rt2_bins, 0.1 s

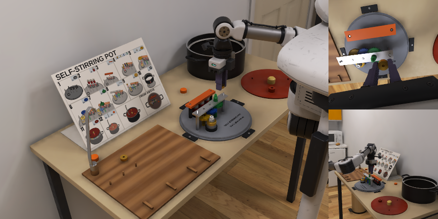R 646 -70 142, 0 1 -100, 22 -98 -1, 23. Base. Camera -193 831 835, 67 -50 -54, -63 -78 -6

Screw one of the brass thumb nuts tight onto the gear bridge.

0 129 125 123 129 128 131 220 128 128 128
